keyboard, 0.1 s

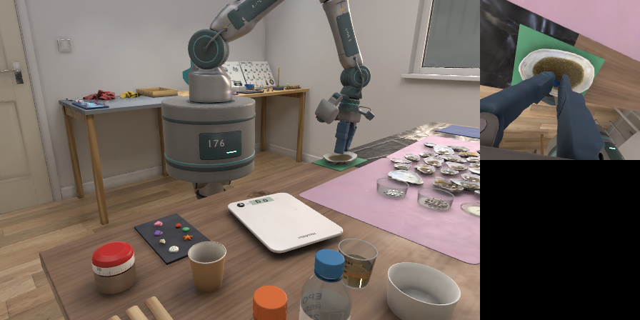R 346 305 1061, -15 98 -13, -70 -20 -69, 11. Base. Camera 346, 0 31 95, 100 0 0

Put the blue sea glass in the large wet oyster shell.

> a1 f3 x1
